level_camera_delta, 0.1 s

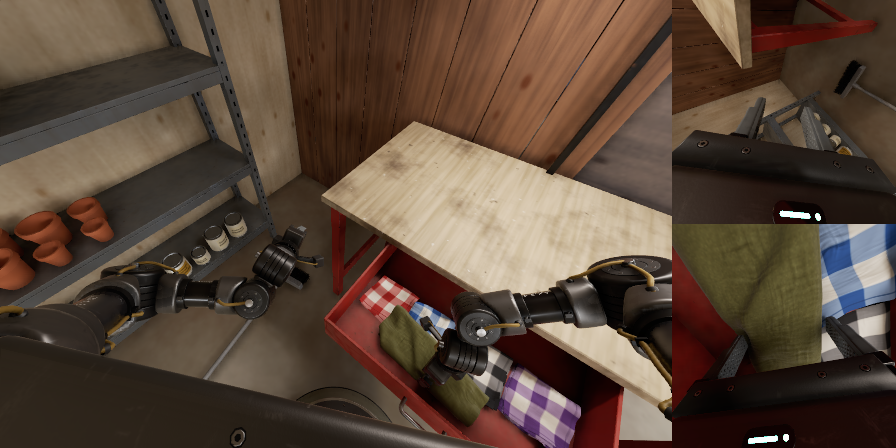R 267 766 145, 6 100 7, 75 -9 66, 110. L -112 607 447, 9 60 79, -42 74 -52, 50. Base. Camera 1458, 0 77 64, 100 0 0

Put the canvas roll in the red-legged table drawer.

R500503500499500500500 L500500500 B500500500
